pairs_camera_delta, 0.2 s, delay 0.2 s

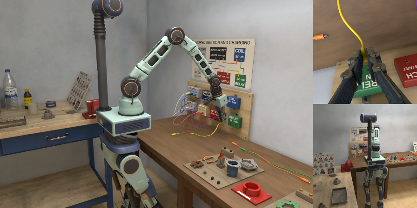R 418 104 1530, 29 87 40, -51 -21 83, 11. Base. Camera 599, 0 -97 -25

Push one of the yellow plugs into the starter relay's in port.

position x=+22 y=+7 z=+9 grip=-11 | base forward=+0 left=+0 turn_left=+0.0
